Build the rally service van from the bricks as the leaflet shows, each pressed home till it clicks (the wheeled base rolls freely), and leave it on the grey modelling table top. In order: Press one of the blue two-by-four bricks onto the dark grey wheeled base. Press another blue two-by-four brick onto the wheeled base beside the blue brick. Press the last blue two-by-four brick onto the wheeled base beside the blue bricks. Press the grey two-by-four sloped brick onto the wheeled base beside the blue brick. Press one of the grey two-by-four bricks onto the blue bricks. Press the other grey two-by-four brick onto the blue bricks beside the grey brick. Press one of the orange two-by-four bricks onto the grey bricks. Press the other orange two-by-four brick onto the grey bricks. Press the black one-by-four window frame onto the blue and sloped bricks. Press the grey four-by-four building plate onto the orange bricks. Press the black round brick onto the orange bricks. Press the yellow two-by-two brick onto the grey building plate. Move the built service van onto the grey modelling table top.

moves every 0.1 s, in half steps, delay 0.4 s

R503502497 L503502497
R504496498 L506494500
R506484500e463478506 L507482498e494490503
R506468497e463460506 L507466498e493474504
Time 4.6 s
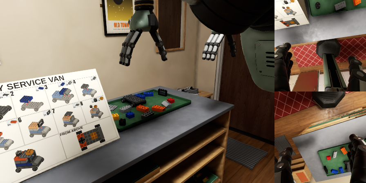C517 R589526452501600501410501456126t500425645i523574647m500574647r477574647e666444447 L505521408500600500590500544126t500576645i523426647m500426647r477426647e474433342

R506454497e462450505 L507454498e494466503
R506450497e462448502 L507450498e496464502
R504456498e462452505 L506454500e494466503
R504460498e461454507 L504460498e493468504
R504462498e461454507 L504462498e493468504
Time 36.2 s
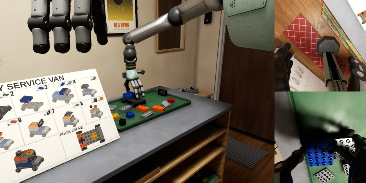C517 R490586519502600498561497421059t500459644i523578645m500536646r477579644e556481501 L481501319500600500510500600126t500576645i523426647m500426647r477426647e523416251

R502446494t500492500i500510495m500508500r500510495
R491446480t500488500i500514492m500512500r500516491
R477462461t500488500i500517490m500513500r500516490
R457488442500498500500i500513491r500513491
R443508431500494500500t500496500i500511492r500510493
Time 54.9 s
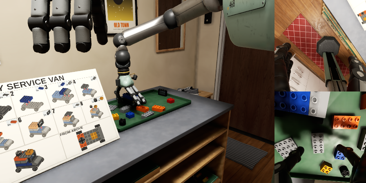C517 R483587482503600498579497439075t500453645i523602630m500546646r477602629e548484497 L482501319499600500510500600126t500576645i523426647m500426647r477426647e523416251

R501506498t500508500m500491500
R501510498t500511500m500489500
R501512498t500511500m500488500
R501514498t500511500m500488500
R503516497t500512500m500488500
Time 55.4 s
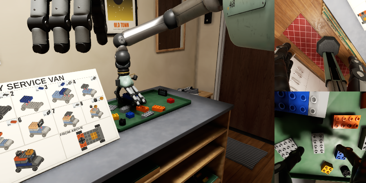C517 R482587482503600498579497439071t500454645i523602629m500543646r477602629e548485496 L481501319500600500510500600126t500576645i523426647m500426647r477426647e523416251

R505514497t500512500m500488500
R504512498t500512500m500488500
R504512498t500512500m500494500
R504510495t500506500m500495500
R505508497t500505498m500492497r500500501
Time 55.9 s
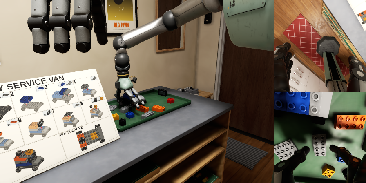C517 R482591483503600498580496440039t500469645i523602629m500526646r477602629e547486496 L481501319500600500510500600126t500576645i523426647m500426647r477426647e523416251

R505510497500500500500i500497502m500490497r500499502
Ri500496504r500497503
Ri500495504r500496504
Rm500491498
hold
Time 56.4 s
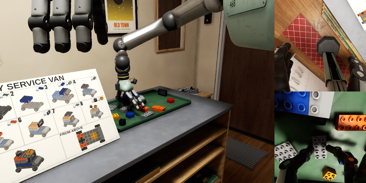C517 R482592483502600498579497439025t500477645i523602629m500520646r477603629e547487495 L482501319499600500510500600126t500576645i523426647m500426647r477426647e523416251

R505506497
R505498497
R505474497
R504446498
R503428503500502500500t500505499i500499501m500495498
R507428513500504500500t500505499m500495499
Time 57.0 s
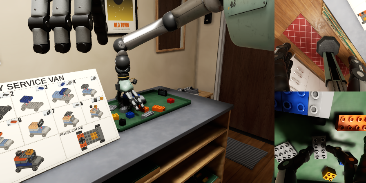C517 R482592483502600498579497439025t500476645i523597634m500519646r477599633e547487495 L481501319500600500510500600126t500576645i523426647m500426647r477426647e523416251

R508446545500508500500t500500501i500506495m500504502r500504496
R506476541t500502502m500505503
R505498517t500506498i500503498m500491497r500501499
Rt500498501i500501499m500502501r500501500
R502500494t500500501i500501499m500503501r500501499
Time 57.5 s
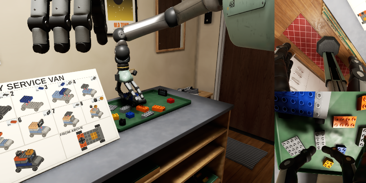C517 R482577486502600498578498438009t500482643i523596634m500509644r477599633e551480499 L481501319500600500510500600126t500576645i523426647m500426647r477426647e523416251

hold
Rt500500501i500504496r500501499
Ri500504496
Rr500503498
R505502494t500498500m500503500r500503497 L504502498
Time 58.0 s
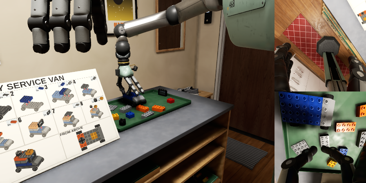C517 R482576491502600498577497436012t500483645i523599632m500513646r477601631e552480499 L481501319500600500510500600126t500576645i523426647m500426647r477426647e523416251

R504512483t500494500m500506500r500502498
R503526474500498500500t500491500m500509500r500501499
R502540466500496500500t500489500m500511500 L502502494
R502546463500496500500t500488500m500512500
R503538474500496500500t500487500m500512500
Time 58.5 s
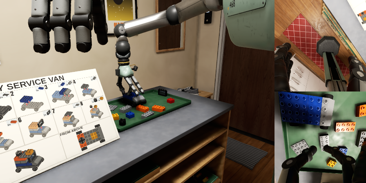C517 R483576490502600498577497436016t500482645i523599632m500516646r477602630e551480499 L482501319500600500510500600126t500576645i523426647m500426647r477426647e523416251

R504526485t500489500m500511500
hold
hold
R503500497
hold
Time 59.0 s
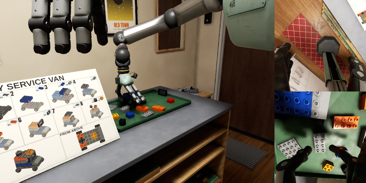C517 R482586483503600498579497439046t500468645i523599632m500531647r477603629e548485497 L481502319500600500510500600126t500576645i523426647m500426647r477426647e523416251

R504502495t500503500i500503497m500497500
R503510497t500507500m500494500
R503518497t500510500m500491500
R503524497500498500500t500512500m500489500
R504524495t500513500i500504496m500488500
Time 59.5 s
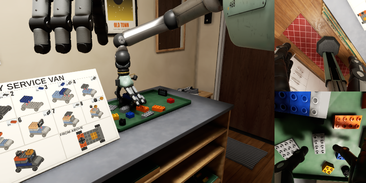C517 R482587483502600498579497439056t500463645i523599632m500537647r477603629e548485497 L481502319500600500510500600126t500576645i523426647m500426647r477426647e523416251

R504520495t500513500m500488500
R503514497t500506500m500489500
Rt500503499m500497499
Rt500512495i500502498m500480492r500496503
Rt500522490i500499500m500466483r500494505
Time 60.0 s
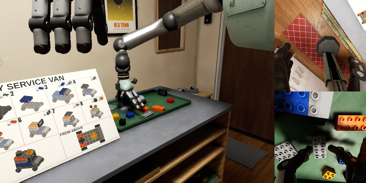C517 R482593483503600498580496439028t500477646i523598633m500523647r477603629e547487495 L481502319500600500510500600126t500576645i523426647m500426647r477426647e523416251

Rt500527487i500496503m500460478r500494505
R505498497i500496503r500494505
R505486497t500527487i500497502m500460478r500494505
R503460497t500526488i500498501r500493505
R504438498r500493504
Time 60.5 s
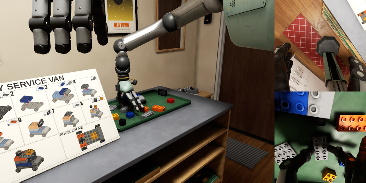C517 R482593483503600498580497440025t500479645i523594636m500522646r477598633e547488495 L481502319500600500510500600126t500576645i523426647m500426647r477426647e523416251

R506428505500502500500i500501499r500493504
R505432522500504500500r500493504
R506450556501508498500r500493504
R509472584501514498500r500493504
R509484600501518498500
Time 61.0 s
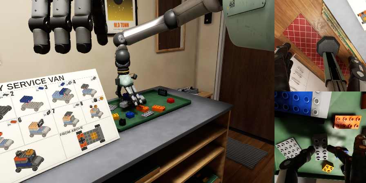C517 R482582484502600498579497439024t500479645i523585642m500522646r477588640e550483498 L481502319500600500510500600126t500576645i523426647m500426647r477426647e523416251

R511490601501518498500
R511494594501516498500e460496483
R512500577500516500500e454494481
R508510548502514501500e451504478
R506518521503510500500
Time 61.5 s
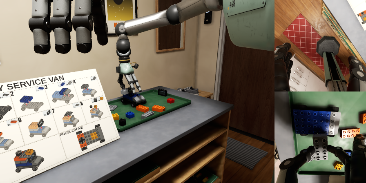C517 R483573507503600498571496429024t500480644i523584643m500522646r477580644e553479500 L481502319500600500510500600126t500576645i523426647m500426647r477426647e523416251

R506514502
R507506495
hold
hold
R507506495499498502500
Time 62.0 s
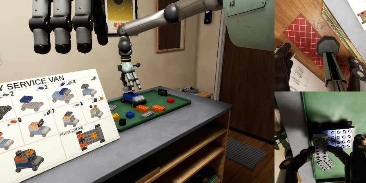C517 R484576520503600498563496422024t500480644i523584643m500522646r477580645e551477499 L481502319500600500510500600126t500576645i523426647m500426647r477426647e523416251

R505514497496498502500
R507516495497498500500
R506514492
R508510493
R508506493
R508506493
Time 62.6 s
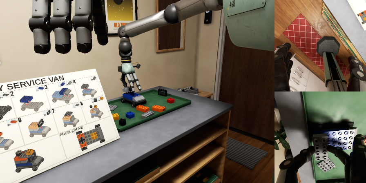C517 R484578520502600497564496423024t500480644i523584643m500522646r477580645e550478499 L482502319500600500510500600126t500576645i523426647m500426647r477426647e523416251

R508508493
R508512493
R508520493
R509526492
R509530492
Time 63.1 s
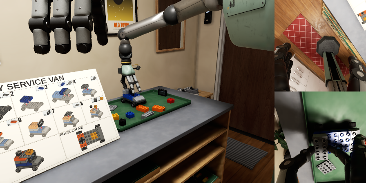C517 R484580520502600497564496423024t500480644i523584643m500522646r477580645e550479498 L481502319500600500510500600126t500576645i523426647m500426647r477426647e523416251

R509528495
R508524493
R509516492
R509508492
R509508492
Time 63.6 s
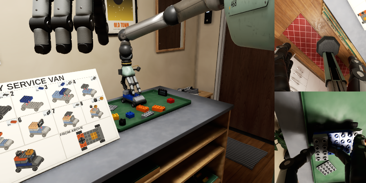C517 R484581520502600497564497423024t500480644i523584643m500522646r477580645e549480498 L482502319499600500510500600126t500576645i523426647m500426647r477426647e523416252

R509508492
hold
hold
hold
hold
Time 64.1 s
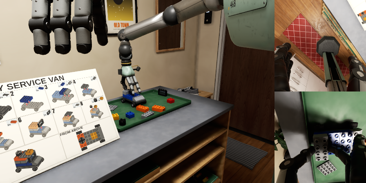C517 R484581520502600497564496423024t500480644i523584643m500523646r477580645e549480498 L481502319500600500510500600126t500576645i523426647m500426647r477426647e523416252

R508506493t500522491m500465484r500499500
R508502493t500510497i500502499m500484495
Rt500499500i500501500m500499500r500501500
Rm500501500r500501500
hold
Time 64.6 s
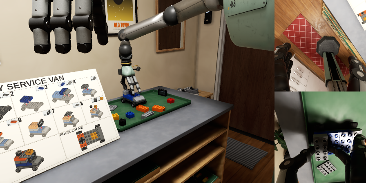C517 R484581520502600497564496423024t500480644i523584643m500522646r477580645e549480498 L482502319499600500510500600126t500576645i523426647m500426647r477426647e523416251

R509498492t500499500i500499500
R509472492t500497500i500503498m500501500r500504498
R508446491t500491500i500507496m500505500r500508495
R512446476t500487500i500512492m500510500r500512493
R520462457500502500500t500486500i500511492m500512500r500513492e494482498
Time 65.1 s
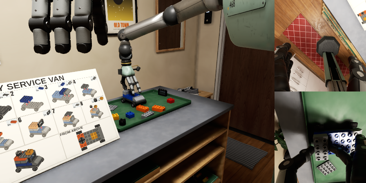C517 R484581520502600497564496423029t500478644i523585643m500525646r477580645e550480498 L481502319500600500510500600126t500576645i523426647m500426647r477426647e523416251

R530488434500514500500t500487500i500511491m500512500r500513491e503492503
R535508418500530500500t500487500m500512500r500509493e510506503
R542520410498542499500t500487500i500506495m500512500e512514502
R540520412497550500500t500487500m500512500r500504497e507514501
R540520412497558500500t500488500m500511500
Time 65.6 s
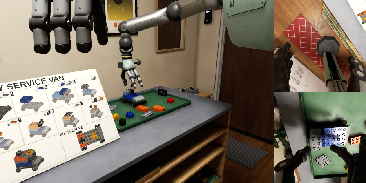C517 R486570515502600497563497422051t500466645i523595635m500535646r477593637e558474502 L481501319500600500510500600126t500576645i523426647m500426647r477426647e523416251

R540520412498564499500m500507500r500504496
R540518412498566499500m500503500r500503497
R540518409498566499500
R539518411500566500500
R539520413500564500500
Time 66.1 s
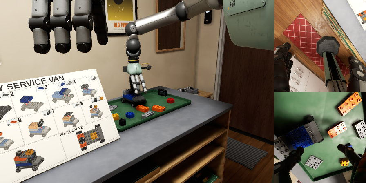C517 R497575491500600497522497402084t500449645i523603629m500551647r477600632e566475504 L481502319500600500510500600126t500576645i523426647m500426647r477426647e523416251

R537526419498560499500
R530532431498552499500
R518534458500540500500
R508530483500528500500
R505520497500516500500
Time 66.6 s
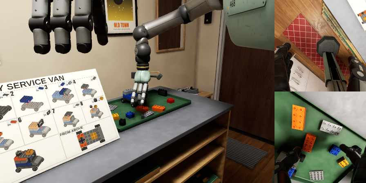C517 R507580468498600497461497408089t500446645i523603629m500553647r477602629e566479504 L481502319500600500510500600126t500576645i523426647m500426647r477426647e523416251

hold
hold
hold
R501508496t500505500m500498500
R501516496t500508500m500495500
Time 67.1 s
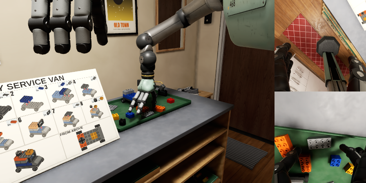C517 R510587461498600498436497423089t500446645i523603629m500553647r477602629e564483503 L481502319500600500510500600126t500576645i523426647m500426647r477426647e523416251

R503522497t500511500m500492500
R503524497t500510500m500489500
R504520495m500488500
R504514498t500505500m500488500
Rt500504500m500489500
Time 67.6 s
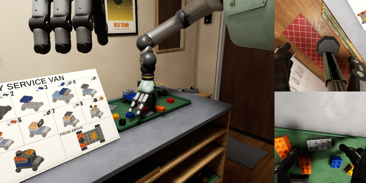C517 R510589461498600498437497423082t500451645i523603629m500550647r477602629e564484502 L481502319500600500510500600126t500576645i523426647m500426647r477426647e523416251

Rt500506500m500495500
R503498497t500505500m500493499
R503492497t500516498i500497502m500477495r500495504
R503468497498500499500t500526494i500494505m500462487r500494505
R500446500t500529492i500494505m500458484r500494505
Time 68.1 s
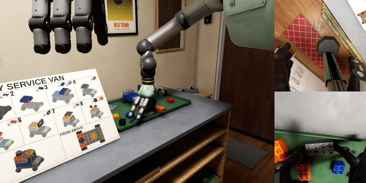C517 R510593461498600498437497423060t500458645i523603629m500536647r477602629e563486502 L481502319500600500510500600126t500576645i523426647m500426647r477426647e523416251

R491450527500502500500t500531492i500494505m500457483r500494505
R480462556i500494505r500494505
R471470580500504500500i500493505r500493505
R465474590500508500500i500493505r500493504
R464476595501510498500r500493504
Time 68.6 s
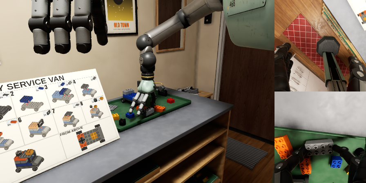C517 R509585462498600497437496423057t500461645i523597634m500535646r477597634e566481503 L481502319500600500510500600126t500576645i523426647m500426647r477426647e523416251

R464474595503510500500i500496503r500493504
R464474592503512500500r500493504
R465474590501512498500i500499500r500493504e456500490
R467476589500512500500i500501499e450502488
R469480583502510501500e444506486
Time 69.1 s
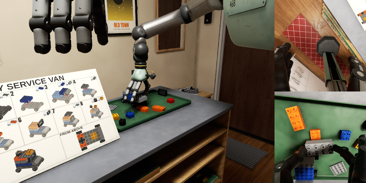C517 R500577486498600497432497427056t500461645i523589640m500535646r477587640e569477505 L481502319500600500510500600126t500576645i523426647m500426647r477426647e523416251

R482500555503508500500
R491514527503506500500
R499512507
R504504498
hold
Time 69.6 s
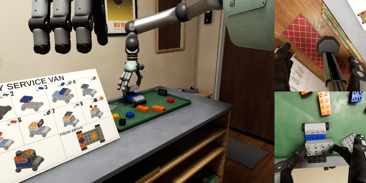C517 R490571510498600497424497435056t500461645i523584643m500535646r477580645e563476504 L481502319500600500510500600126t500576645i523426647m500426647r477426647e523416251

hold
R504508498
R504514501500502500500
R504520498
R504520495
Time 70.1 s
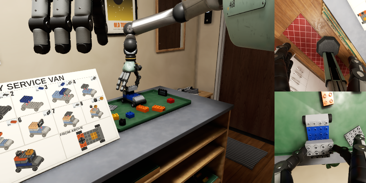C517 R489573513498600498423497436056t500461645i523584643m500535646r477579645e562477503 L482502319500600500510500600126t500576645i523426647m500426647r477426647e523416251

R503518497
R503514497
R503510497
R505506497
R505506497
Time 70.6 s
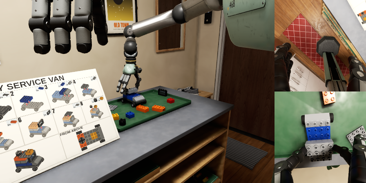C517 R489578514498600498423498437056t500461645i523584643m500535646r477579645e561478503 L481502319500600500510500600126t500576645i523426647m500426647r477426647e523416251

R505506497
R505514497
R505522497
R504526495
R505532497
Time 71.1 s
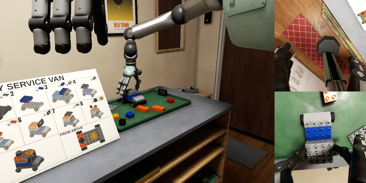C517 R489580514498600498423497437056t500461645i523584643m500535646r477579645e560479502 L481502319500600500510500600126t500576645i523426647m500426647r477426647e523416251

R505528497
hold
R508520493
R508512493
R507512495
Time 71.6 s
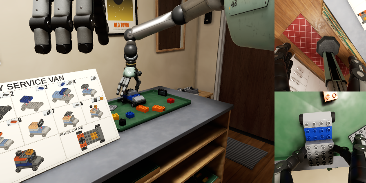C517 R489581514497600499423497437056t500461644i523584643m500535646r477579645e560480502 L482502319499600500510500600126t500576645i523426647m500426647r477426647e523416252

hold
hold
R508506493t500523495i500503498m500467490r500499500
R505502494t500508499i500501499m500488498r500499500
R504502495t500499500i500501500m500500501r500501500
